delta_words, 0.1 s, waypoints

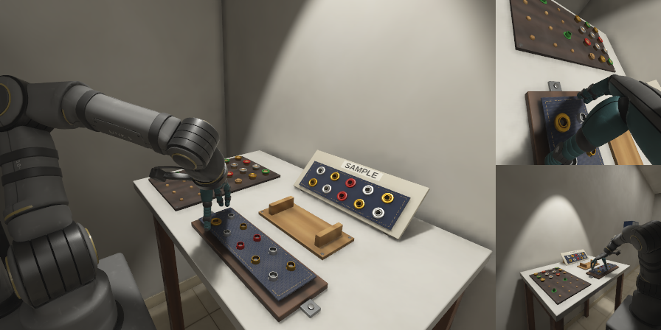R -69 316 504, 0 100 0, 25 0 97, 81, tips 13 -10 103, 17 86 105, 4 88 105. Base. Camera 359, 0 38 93, 100 0 0

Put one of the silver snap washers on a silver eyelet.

R up 5 away 5 tipaway 0 close 10t500512501i500494500m500493500 B500500500
